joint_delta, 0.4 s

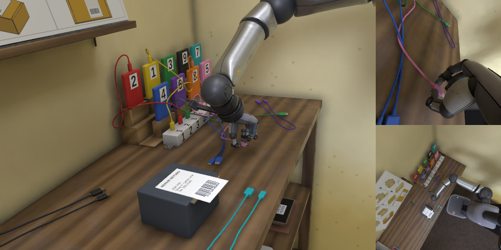R joints 83 19 62 83 93 95 10, 418 -98 24, 0 0 -100, -58 -82 0, 2, tips 15 28 90, 16 49 91, 6 37 55, -9 34 50. Torso joints 829. Base. Camera 332 706 419, 25 -89 -38, -97 -24 -8

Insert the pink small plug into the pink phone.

R502503500505501501502498t500503499i501496498m500500500r500501499 B500500500
